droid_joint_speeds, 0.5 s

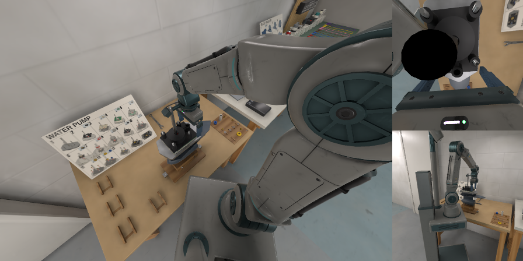R joints 0 3 43 122 -3 56 -97, 334 242 280, 0 0 -100, 63 78 0, 107. Torso joints 465. Base. Head 9 55. Camera -5 161 741, 57 9 -82, 15 -99 0

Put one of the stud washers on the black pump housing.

[0.21, 0.01, -0.22, -0.15, 0.01, 0.13, -0.05, 0.03, 0.000, 0.000, 0.000, 0.000, 0.00, 0.00]
